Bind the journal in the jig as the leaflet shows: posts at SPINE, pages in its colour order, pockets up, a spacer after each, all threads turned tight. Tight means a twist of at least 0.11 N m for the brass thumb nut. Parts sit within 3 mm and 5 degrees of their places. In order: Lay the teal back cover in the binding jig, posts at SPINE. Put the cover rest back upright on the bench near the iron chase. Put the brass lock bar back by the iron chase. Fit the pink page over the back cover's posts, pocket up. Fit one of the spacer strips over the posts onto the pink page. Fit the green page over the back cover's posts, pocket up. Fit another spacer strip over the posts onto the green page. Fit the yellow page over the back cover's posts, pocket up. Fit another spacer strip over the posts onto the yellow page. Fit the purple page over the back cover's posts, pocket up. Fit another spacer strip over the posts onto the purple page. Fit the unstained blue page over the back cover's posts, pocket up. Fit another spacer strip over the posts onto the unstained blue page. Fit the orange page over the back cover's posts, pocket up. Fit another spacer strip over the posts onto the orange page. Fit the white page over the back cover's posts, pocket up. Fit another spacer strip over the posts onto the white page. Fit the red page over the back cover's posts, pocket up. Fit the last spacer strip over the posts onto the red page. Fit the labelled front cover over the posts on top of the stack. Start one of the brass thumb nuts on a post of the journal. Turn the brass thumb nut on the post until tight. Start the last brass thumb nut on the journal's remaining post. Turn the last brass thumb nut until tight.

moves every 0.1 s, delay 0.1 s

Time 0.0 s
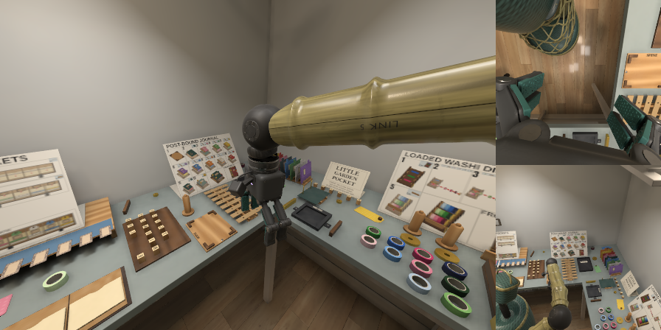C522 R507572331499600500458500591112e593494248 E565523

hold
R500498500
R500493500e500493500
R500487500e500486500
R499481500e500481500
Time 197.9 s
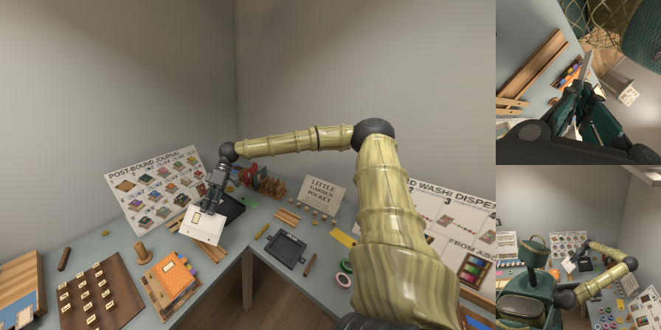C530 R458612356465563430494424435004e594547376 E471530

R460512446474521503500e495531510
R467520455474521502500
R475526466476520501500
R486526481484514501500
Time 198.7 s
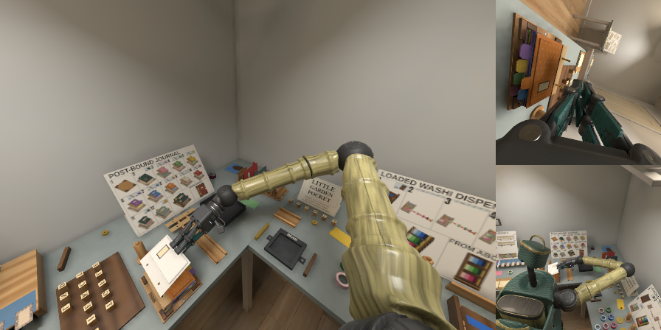C530 R443625335438531428480405476004e592566381 E471530

hold
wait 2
R500501500
hold
hold
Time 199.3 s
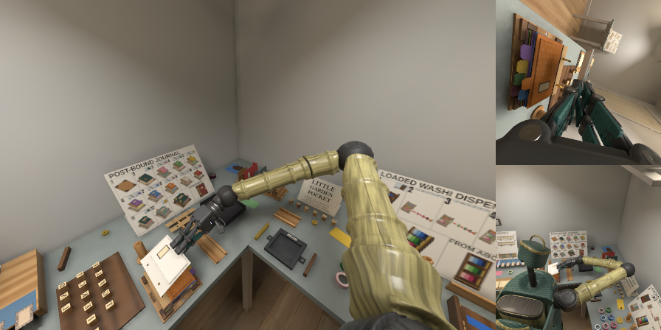C530 R443625335438531428480405476004e592566381 E471530

hold
R498507498499500500500
R497514497498500500500
R497518498498499500500
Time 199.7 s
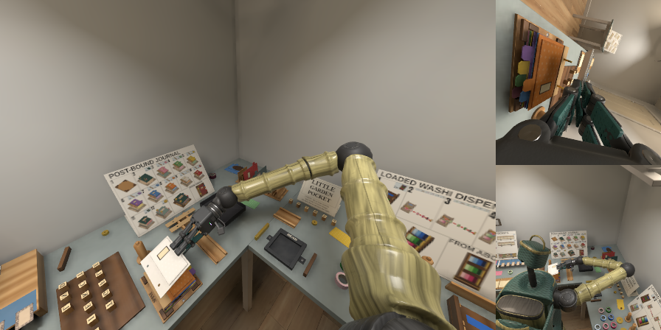C530 R442629334438530427480405478004e591568381 E471530

R498518499
R499516498
R500514498
R500514499
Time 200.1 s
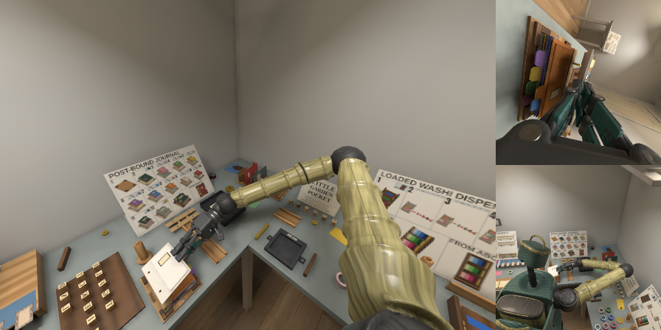C530 R442636334439529426480404478004e588573382 E471530

R500513500
R500508500
R500503500
hold
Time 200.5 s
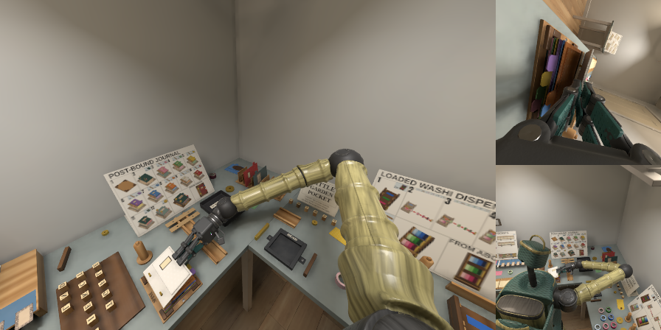C530 R442639334439529426480404478004e588574383 E471530

hold
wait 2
R500500500500500500523
hold
hold
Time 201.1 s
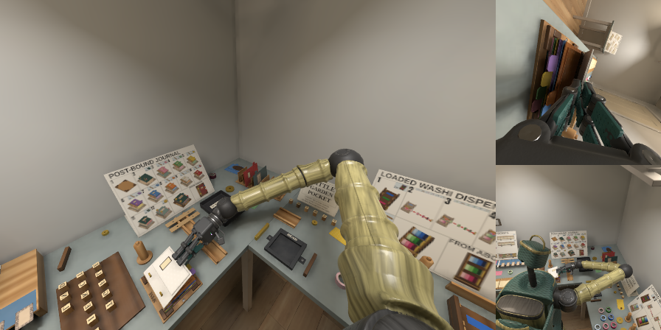C530 R442639334439529426480404478024e588575383 E471530

hold
hold
R503499503
R507500509
R512500515e515502495
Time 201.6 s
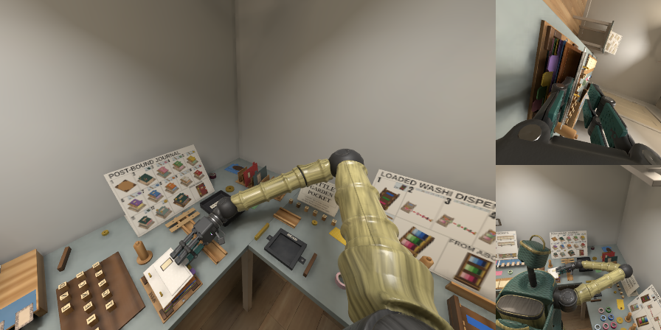C530 R443639335439529426480404478029e589574382 E471530

R516499520501498500500
R518493525506489501500
R517483530512477502500
R510475534517467503500
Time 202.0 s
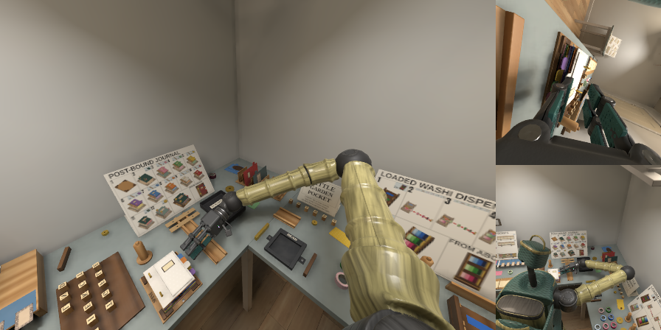C530 R450637344447533422484406471029e590570381 E471530

R501470536520462506500e448470513
R491470536523461508500e441470512
R483475536526462510500e439471509
R475482535529465512500
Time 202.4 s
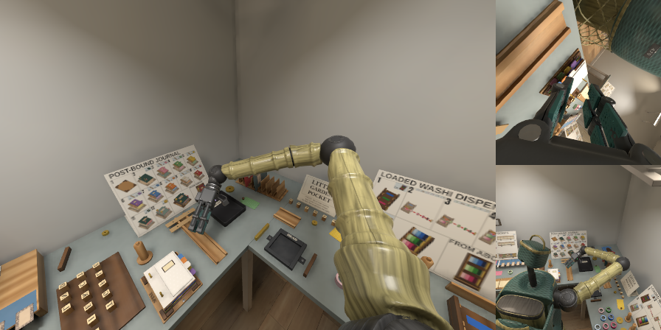C530 R450626360486555418518419443029e569558386 E471530

R468490534532469514500
R462500533536474515500
R458511532539478514500e464472495
R460523528539481512500e468478495
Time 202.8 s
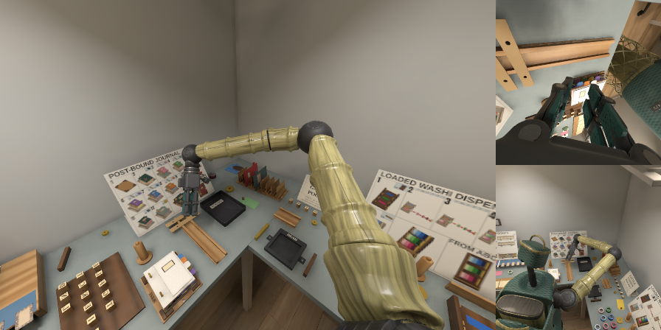C530 R436624375500586450558459430029e550546385 E471530

R464534522537484510500e472482495
R476534513527490507500e480490497
R489526505514495504500e489500500
R497516501505498502500e497502501
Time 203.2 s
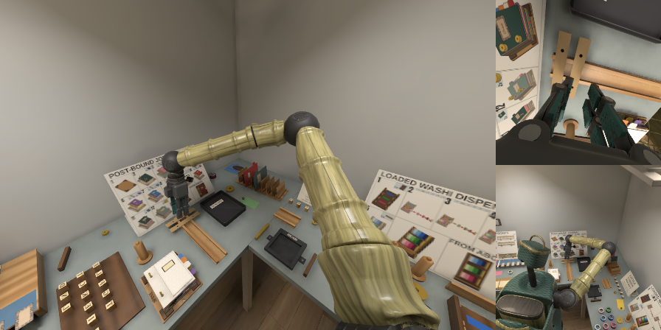C530 R424637384495599491574497433029e541542384 E471530

R499506500502499501500
hold
hold
R500501499
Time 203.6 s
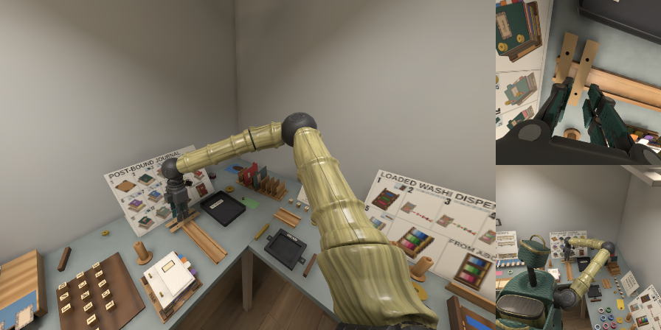C530 R424640384495600493575500434029e541543384 E471530

R500507500
R500513500
R500518499
R500521499e498512503
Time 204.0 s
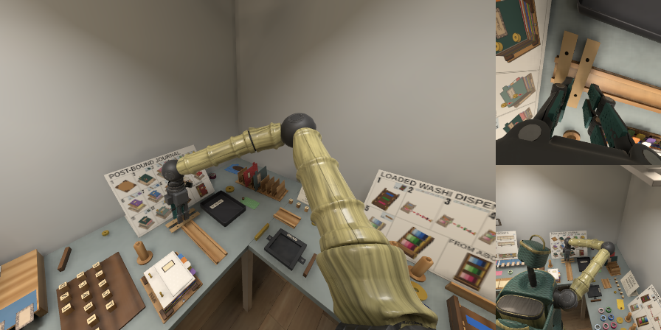C530 R424644384495600493575500434029e540544385 E471530

R500518499
R500514500
R500506500
hold
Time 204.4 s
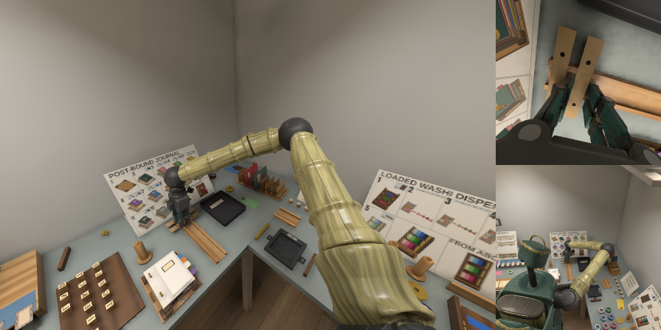C530 R424651383495600493575500434029e539547385 E471530

hold
hold
R500501500500500500491
hold
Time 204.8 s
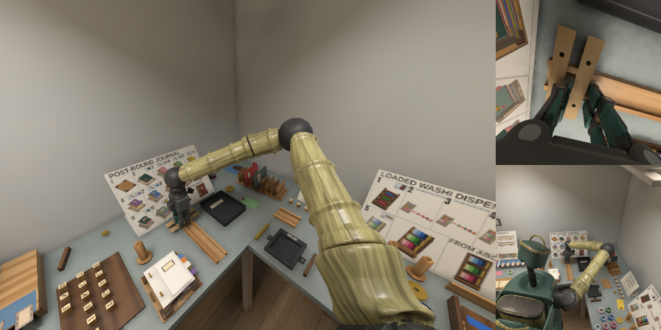C530 R424651383495600493575500434027e539547386 E471530

hold
hold
hold
R500501500500500500495
hold
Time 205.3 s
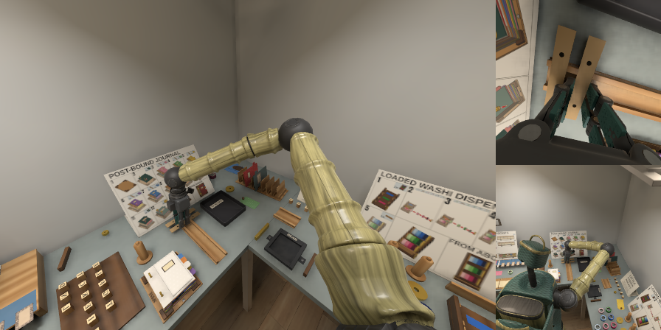C530 R424651383495600493575500434023e539547386 E471530

hold
R500493500
R500484498500498500500
R501472492500491499500e505488497
R502465482498481498500e505489497
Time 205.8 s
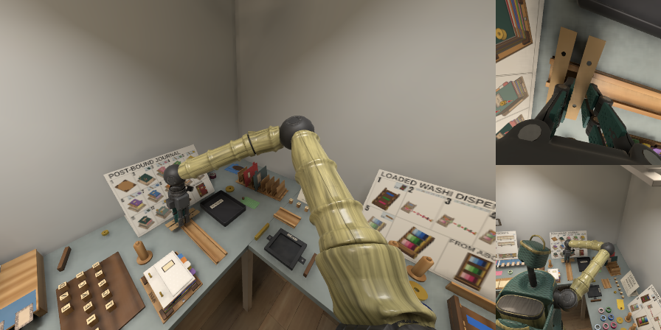C530 R424644382495600493579499439023e540544385 E471530

R505466466496471497500e504492498
R508472450494463497500e499493498
R510478441495460498500e496494498
R510482438496460499500e494496498
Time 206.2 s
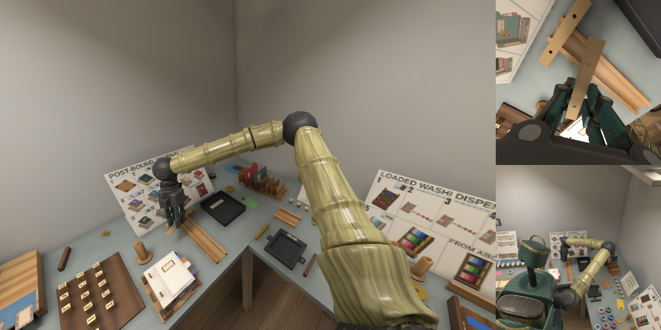C530 R428632363503599486599495485023e541541384 E471530

R510485437497461500500e493497499
R510486437497462502500e491496498
R510488436499462503500e489495498
R509492437501462504500e484496497
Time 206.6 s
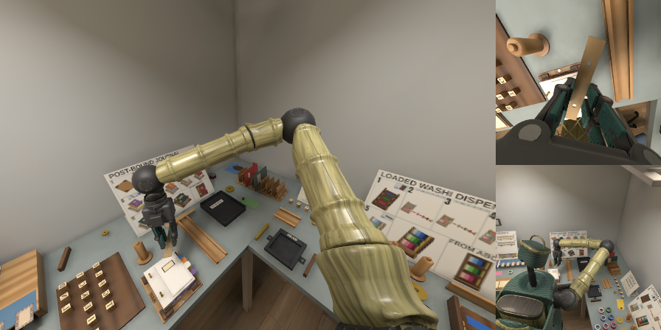C530 R432626337508599488591497540023e537539383 E471530

R507502448502465505500e483499498
R505511462502471504500e484504500
R503516479501482502500e487508501
R501517492501491501500e492510502
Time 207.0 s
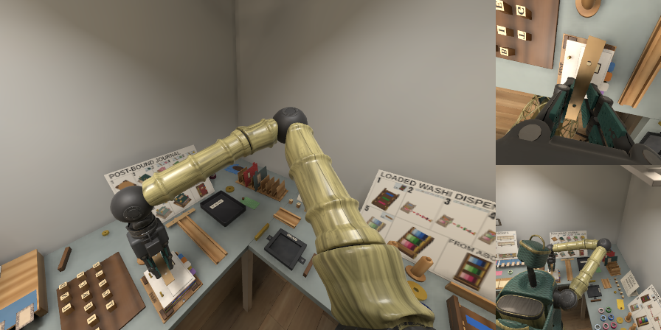C530 R434629320507600494567500574023e530539382 E471530

R500510499e498507502
Re500502501
R500500500
hold
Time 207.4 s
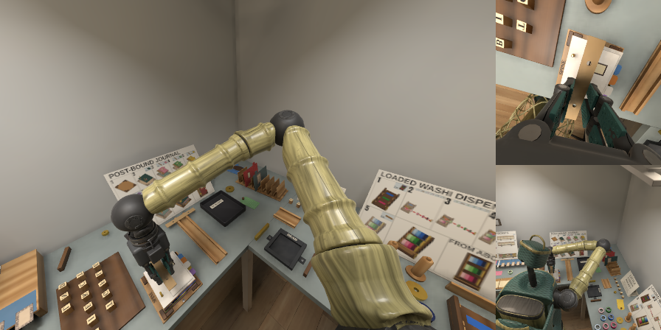C530 R434632320506600495565500576023e530541383 E471530

hold
hold
R495502493
R490505488
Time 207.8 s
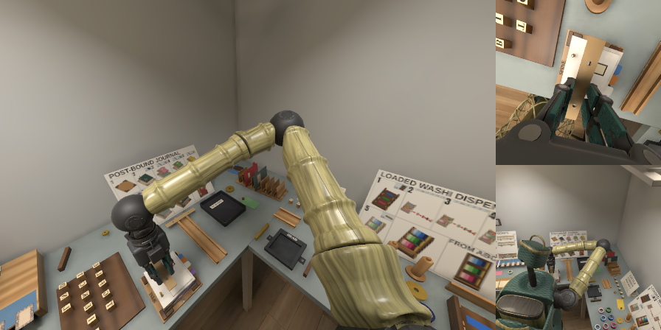C530 R434632319506600495565500576023e528541383 E471530

R488511487500501500500
R490515489
R495516494
R498514498e495510502
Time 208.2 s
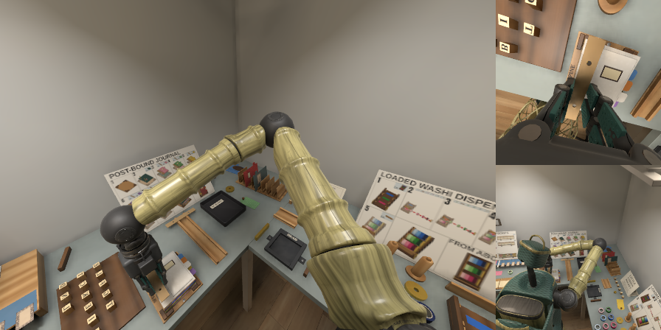C530 R430638314507600495566500575023e521543382 E471530

R500513500e497510502
R500513500e496508501
R500509500e498505501
hold
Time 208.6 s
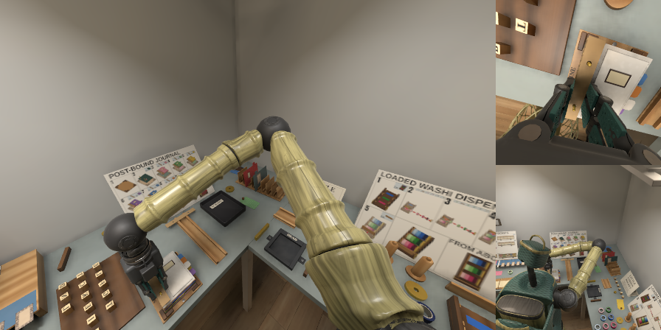C530 R430643314507600495566500575023e520546383 E471530

hold
hold
R500500499500500500510
R500500499500500500505
hold
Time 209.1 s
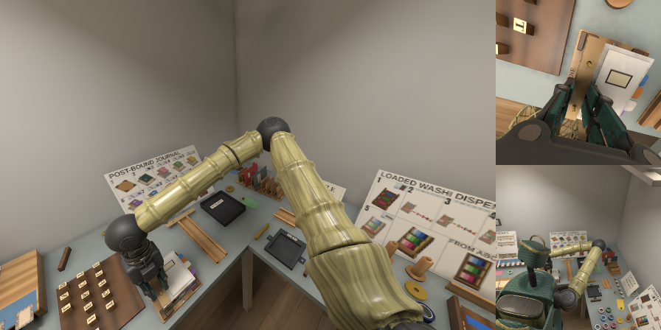C530 R430643314506600495566500575032e520546383 E471530

hold
R500496500
R500488500
R502476505500502500500e511488498
